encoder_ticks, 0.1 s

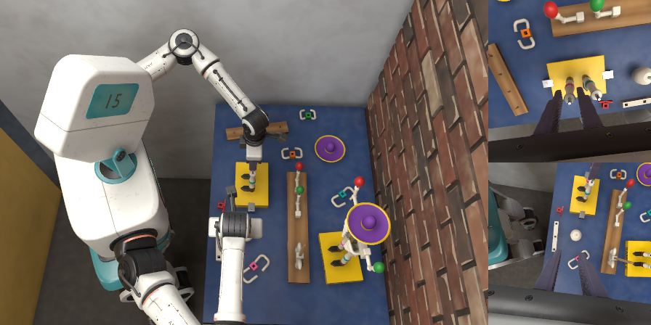R joints 141 68 -116 138 -62 77 -1, 305 -196 303, 10 24 -97, 92 -39 0, 34. L joints 100 18 -108 92 99 -75 48, 461 52 149, 0 0 -100, -39 -92 0, 30. Torso joints 392. Base. Camera 177 -539 1474, 17 41 -90, 93 -37 1
3650,2827,730,3617,1343,2926,2037,34,3186,2255,818,3093,3177,1194,2593,30,392,0,0,2048

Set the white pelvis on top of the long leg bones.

3646,2815,721,3549,1347,2948,1985,34,3213,2260,841,3095,3203,1160,2587,30,393,0,0,2048
